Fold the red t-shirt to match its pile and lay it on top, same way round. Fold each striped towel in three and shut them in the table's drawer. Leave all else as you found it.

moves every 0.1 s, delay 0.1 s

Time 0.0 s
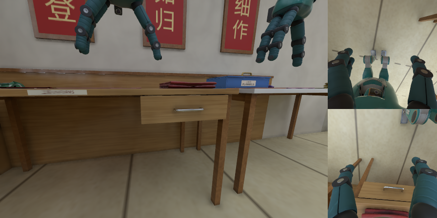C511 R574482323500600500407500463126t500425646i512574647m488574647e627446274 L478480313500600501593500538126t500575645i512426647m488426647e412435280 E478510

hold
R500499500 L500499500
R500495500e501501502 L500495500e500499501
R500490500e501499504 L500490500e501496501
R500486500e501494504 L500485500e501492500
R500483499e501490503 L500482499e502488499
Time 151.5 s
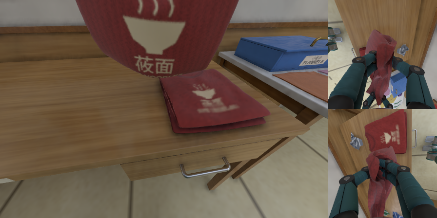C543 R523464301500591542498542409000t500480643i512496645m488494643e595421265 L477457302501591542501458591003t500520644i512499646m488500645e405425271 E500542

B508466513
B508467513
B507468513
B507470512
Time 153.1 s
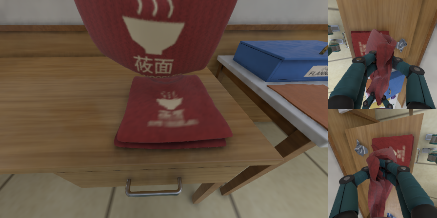C543 R523464301500591542498542409000t500480643i512496645m488494643e595421265 L477457302501591542501458591003t500520644i512499646m488500645e405425271 E500542

B503487505
B503489505
B502490504
B501492503
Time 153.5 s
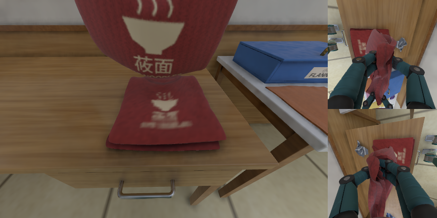C543 R523464300500591542498542409000t500480643i512496645m488494643e595421265 L477457302501591542501458591003t500520644i512499646m488500645e405425271 E500542

B501494502
B501496501
B501497501
hold
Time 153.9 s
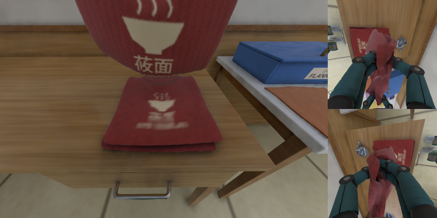C543 R523464300500591542498542409000t500480643i512496645m488494643e595421265 L477457302500591542501458591003t500520644i512499646m488500645e405425271 E500542

hold
hold
hold
L500500500
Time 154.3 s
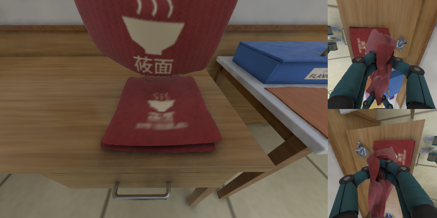C543 R523464300500591542498542409000t500480643i512496645m488494643e595421265 L477457302501591542501458591003t500520644i512499646m488500645e405425271 E500542

hold
hold
hold
hold
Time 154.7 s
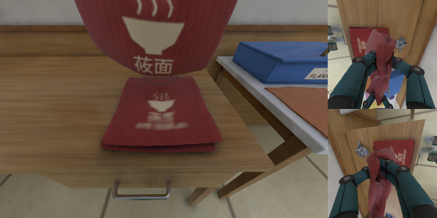C543 R523464300500591542498542409000t500480643i512496645m488494643e595421265 L477457302501591542501458591003t500520644i512499646m488500645e405425271 E500542

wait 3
R501500496 L500500496
R501501493499500500500 L501501492499500500500e499494496
R502502491498500500500 L501501489498500500500e499491494
R502503490498500500500 L501502489498499500500e499491494
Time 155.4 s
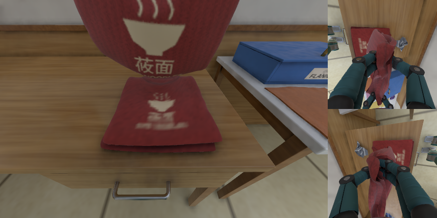C543 R523464299500591542498542409000t500480643i512496645m488494643e595421265 L477457299501591541502459591003t500520644i512499646m488500645e405424270 E500542

R502504489498499500500 L501504488498499500500
R502505489497499499500 L502505488498500500500
R502506488497500499500 L502505487497500500500
R502506488497500500500 L502506487497500500500
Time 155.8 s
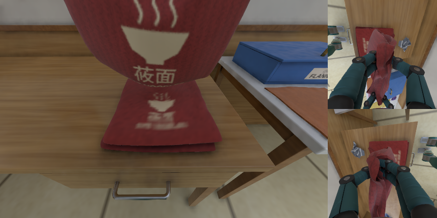C543 R524466294501592538499538408000t500480643i512496645m488494643e596421264 L478459294500592538501462592003t500520644i512499646m488500645e405422269 E500542

R502507488497499500500 L501507487497499499500
R502508488497499500500 L501508487497499499500
R502509488496500500500 L501510487497500500500
R502510489496500500500 L500511487496500500500
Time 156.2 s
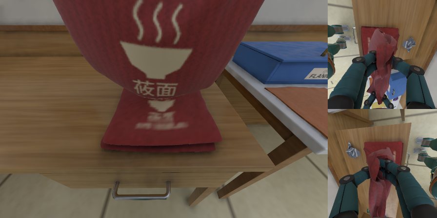C543 R524469289500594534499534406000t500480643i512496645m488494643e598422264 L478462289501594534500466594003t500520644i512499646m488500645e404422269 E500542

R501512489496499499500 L500513488496499500500
R501513489497499499500 L500514489496500500500
R500516489497500500500 L500517489496500500500
R500518490496500500500 L500519490497500500500
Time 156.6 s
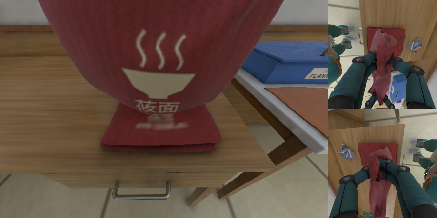C543 R525475284500596529500529404000t500480643i512496645m488494643e598424264 L478468283500596529500471596003t500519644i512499646m488500645e404424270 E500542

R500518492496500500500 L500519494497500500500
R501517496497500500500 L500517500497500500500
R500515505498500500500 L500515509
R500513513 L500513518
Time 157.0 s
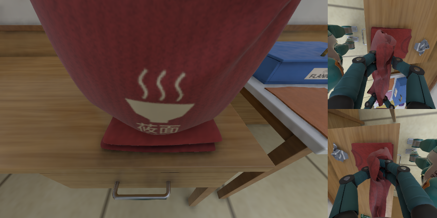C543 R525482281500597525500525403000t500480643i512496645m488494643e599427266 L478476282500597525500475597003t500519644i512499646m488500645e404428272 E500542

R499512518 L500512522
R499511520 L500512522
R499511521e499507504 L500512521
R500511520e499506503 L500512521
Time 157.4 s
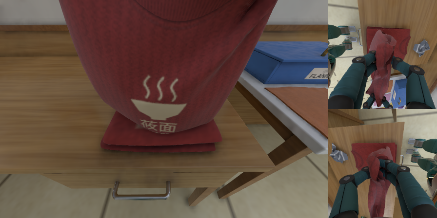C543 R525488289501597524500524403000t500480643i512496645m488494643e598431268 L478482291500597524500476597003t500519644i512499646m488500645e404432274 E500542

R500510519 L500512521
R499511519 L500513521
R499511519500500501500 L500512520
R499511519 L500511520
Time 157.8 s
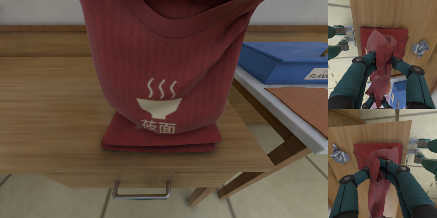C543 R525493297501597524500524403000t500480643i512496645m488494643e597435270 L478487300500597524500476597003t500519644i512499646m488500645e404437276 E500542

R499510519 L500512520
R499510518 L500512519
R500510518 L500512518
R500511517 L500513518
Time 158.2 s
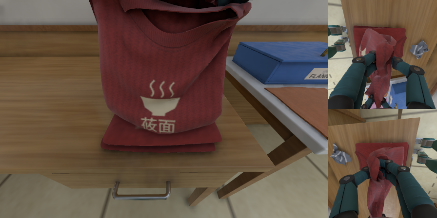C543 R525497306500597524500524403000t500480643i512496645m488494643e596438273 L478492309500597524500476597003t500519644i512499646m488500645e406441278 E500542

R499512516 L500513517e502505503
R499512516 L500512517
R500512515 L500512516
R500510514 L500512515
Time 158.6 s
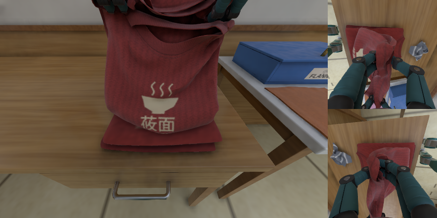C543 R525503313500597524500524403000t500480643i512496645m488494643e595442275 L478498316500597524500476597003t500519644i512499646m488500645e407444279 E500542

R499510513 L500513514
R499511513 L500513513
R499511512 L499512512
R500510511 L499511512
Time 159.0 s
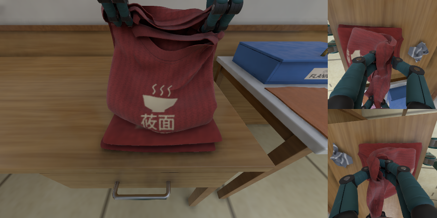C543 R525507318500597524500524403000t500480643i512496645m488494643e593445277 L478503322500597524501476597003t500519644i512499646m488500645e409447281 E500542

R500510511 L500511512
R500510510 L501511511500500499500
R500509509 L500510509
R500508508 L499509508
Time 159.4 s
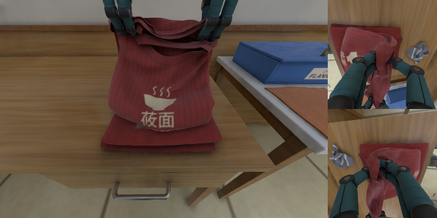C543 R525512323500597524500524403000t500480643i512496645m488494643e592448278 L478508327500597524500476597003t500519644i512499646m488500645e410450282 E500542

R499508508e497501502 L500508508
R499507507 L501508508
R500506506 L500507507
R500505505 L500505505
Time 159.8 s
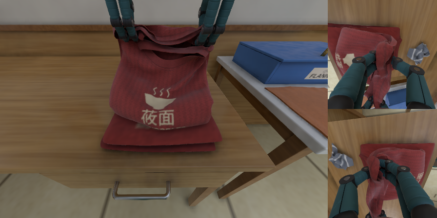C543 R525515326501597524500524403000t500480643i512496645m488494643e590449279 L478512330500597524501476597003t500519644i512499646m488500645e411453283 E500542

R500503503 L500503503
hold
hold
R500500500
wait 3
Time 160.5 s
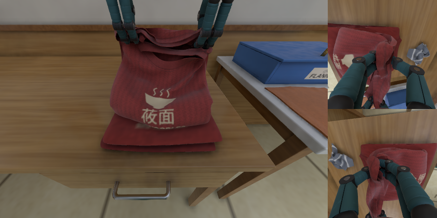C543 R525516327501597524500524403000t500480643i512496645m488494643e590450279 L478513331500597524500476597003t500519644i512499646m488500645e412454283 E500542

hold
L500500500
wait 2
R500497498 L500498498
R500495496 L500495495
R500493494 L500493493
R501492493 L500492492
R501491492 L500492491
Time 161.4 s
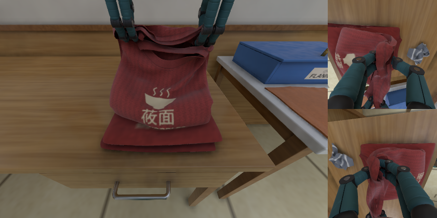C543 R525514326500597524500524403000t500480643i512496645m488494643e590449279 L478511330500597525500475597003t500519644i512499646m488500645e411453283 E500542

R501491491 L500491491
R500490490 L500491490
R500489490 L500490489
R500488489 L500489488
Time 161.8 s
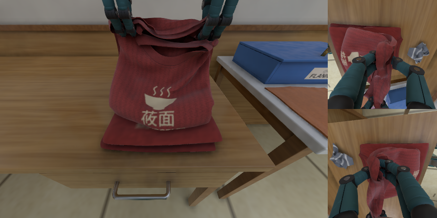C543 R525510322500597524500524403000t500480643i512496645m488494643e592447278 L478508326500597525500475597003t500519644i512499646m488500645e409450282 E500542

R501488488 L500488487
R501488487 L500488486
R501487487 L500488485
R501486487 L500487485
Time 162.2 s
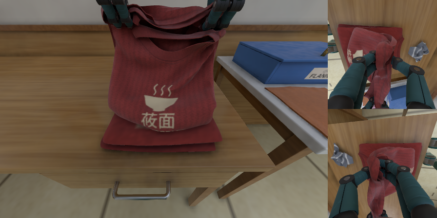C543 R525505317500597524500524403000t500480643i512496645m488494643e594444276 L478503320501597525500475597003t500519644i512499646m488500645e408448281 E500542

R501486486 L500487484499499501500
R501486485 L500487483
R501485484 L500486483
R501485483 L499487482
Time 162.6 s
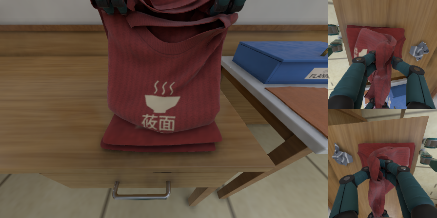C543 R525499311500597524500524403000t500480643i512496645m488494643e595440274 L478497313500597524500476597003t500519644i512499646m488500645e406444279 E500542

R501485484 L499486482e496488494
R501484483499500500500 L500485482499500500500
R501483483 L500485482
R502484483498500500500 L500487481498500500500
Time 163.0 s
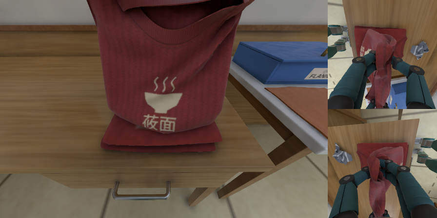C543 R525492304500597524500524403000t500480643i512496645m488494643e597436271 L478491305500597524500476597003t500519644i512499646m488500645e405440277 E500542

R502484483 L499486480
R501484483499500500500 L499486480
R501486482499500500500 L499487480499500500500
R501488481 L500489480
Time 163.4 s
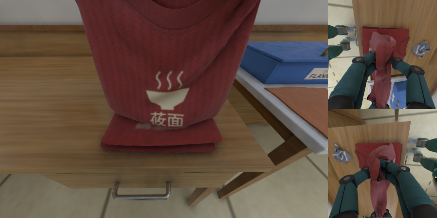C543 R526486296499597523500523403000t500480643i512496645m488494643e598432269 L478485297500597523500477597003t500519644i512499646m488500645e404436275 E500542

R501490481498500499500 L500490480498500500500
R501491481497500499500 L500491480497500500500
R501492480497500500500 L500492480497500500500
R501493480497500500500e502491494 L500493480497499500500
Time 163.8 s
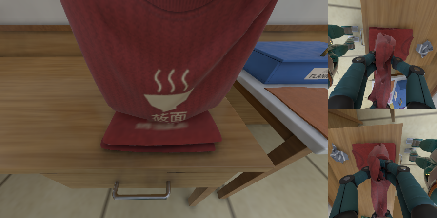C543 R526481288500598520500520402000t500480643i512496645m488494643e599429267 L478481288500598520500480598003t500519644i512499646m488500645e403433273 E500542

R501495480496500500500 L500494480496499500500
R501496481496500500500 L500495480496500500500
R501498482496500500500 L500498481497500500500
R500502482496500499500 L500502482496500500500
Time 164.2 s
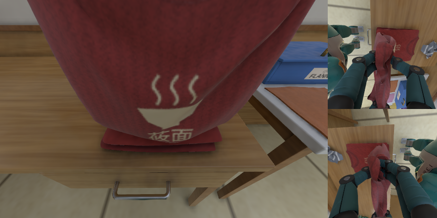C543 R526478279499599515500515401000t500480643i512496645m488494643e600426265 L478478279500599515500485599003t500519644i512499646m488500645e403430273 E500542

R500507483496500499500 L500506483496500500500
R500509487497500500500 L500509487496500500500
R500510493498500500500 L500510493
R501511498498500500500 L500511497
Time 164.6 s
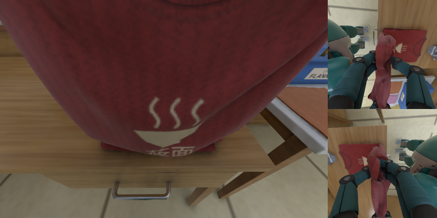C543 R526481272500599510500510401000t500480643i512496645m488494643e600426265 L478481272500599510500490599003t500519644i512499646m488500645e403431273 E500542

R500511500 L500511499499500500500
R500511500 L500511500e500502501
R500511500 L500511500
R500511500 L500511500
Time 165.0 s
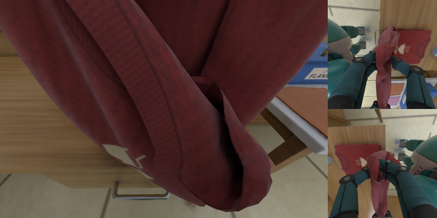C543 R526485271500600509500509400000t500480643i512496644m488494643e600428266 L478485271500600508500492600002t500519644i512499646m488500645e403432274 E500542

R500510500 L500510500
R500507500 L500506500
R500502500 L500502500
hold
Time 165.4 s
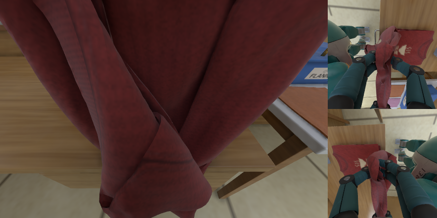C543 R526489271500600509500509400000t500480643i512496644m488494643e600430267 L478489271500600508500492600002t500519644i512499646m488500645e403434274 E500542

hold
hold
hold
hold
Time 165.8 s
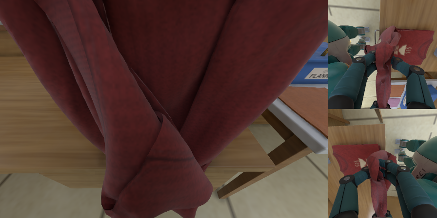C543 R526489271500600509500509400000t500480643i512496644m488494643e600430267 L478489271500600508500492600002t500519644i512499646m488500645e403434274 E500542

R500499500 L500499501
hold
L500499500
hold
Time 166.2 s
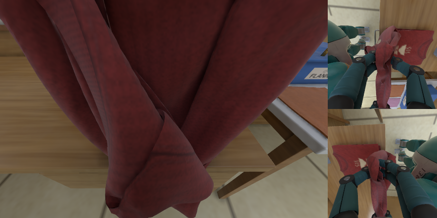C543 R526489271500600509500509400000t500480643i512496644m488494643e600430267 L478489272500600508500492600002t500519644i512499646m488500645e403434274 E500542

hold
hold
hold
hold
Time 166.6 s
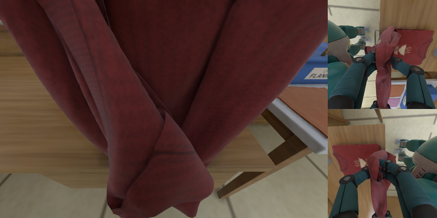C543 R526489271500600509500509400000t500480643i512496644m488494643e600430267 L478489271500600508500492600002t500519644i512499646m488500645e403434274 E500542

hold
hold
hold
R500501504501500500500 L500501504501500500500
R500502508 L500502508
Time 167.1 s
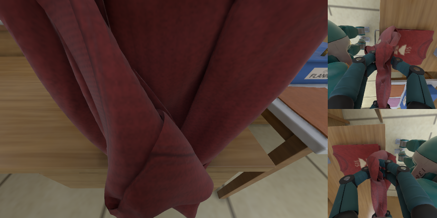C543 R526489272500600509500509400000t500480643i512496644m488494643e600430267 L478489272500600509500491600002t500519644i512499646m488500645e403434274 E500542

R500503510501500500500 L500503510
R500503512 L500504511501500500500
R499504513501500500500 L500504513502500500500
R499505513501500500500 L500505514
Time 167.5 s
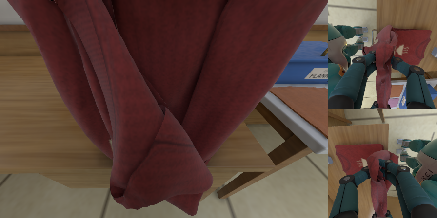C543 R526490276500599510500510401000t500480643i512496644m488494643e600432268 L478491276500599510500490599003t500519644i512499646m488500645e403435275 E500542

R499506515502500500500 L500506515501500500500
R499506516502500500500e500502501 L500506516502500500500
R499507517502500501500 L500507517
R500508518 L500508518502500500500
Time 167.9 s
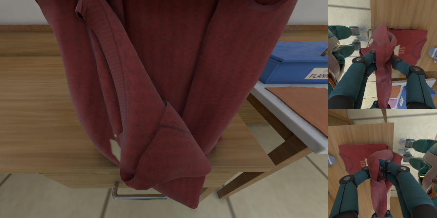C543 R525493283500599512500512401000t500480643i512496644m488494643e599434269 L478493283500599512500488599003t500519644i512499646m488500645e403438276 E500542

R500510519502500500500 L500510519
R499509520 L500509520502500500500
R499510520502500500500 L500511520502500500500
R499511521 L500512521502499500500
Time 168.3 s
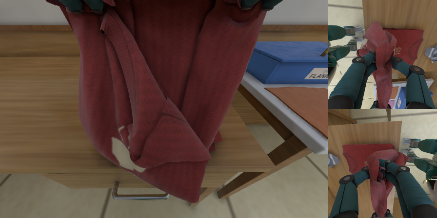C543 R526498291500599515500515401000t500480643i512496644m488494643e599437270 L478497291500599514501486599003t500519644i512499646m488500645e403441277 E500542

R499512521502500500500 L500512521502499500500
R499513521502500500500 L500513521502500500500
R499514522502500501500 L500514521502500499500
R499514522502500501500 L500513522502500499500
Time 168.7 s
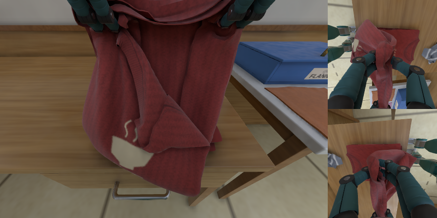C543 R525503301500599517500517401000t500480643i512496644m488494643e597441273 L478503301499599516500484599003t500519644i512499646m488500645e404445278 E500542

R500514522 L500514522502500500500
R499514521502500500500 L500515521502500500500
R499515521 L500515521
R499515521 L499515521502500500500
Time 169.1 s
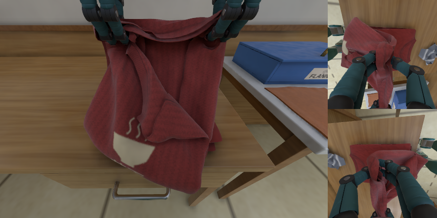C543 R525509310500598519500519402000t500480643i512496644m488494643e596445275 L478509310500598518500482598003t500519644i512499646m488500645e405449280 E500542

R499515521501500500500e494507505 L500515521
R499515520502500500500e494506504 L500516520
R500515520 L500516520501500500500
R499515519 L500514519502500500500
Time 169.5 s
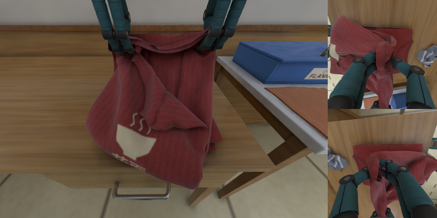C543 R526516319500598520500520402000t500480643i512496644m488494643e593449277 L478516319500598520500480598003t500519644i512499646m488500645e408454281 E500542

R499515518501500501500 L499515518
R499514517 L500514517
R500513517 L500514516
R500513516 L500513515
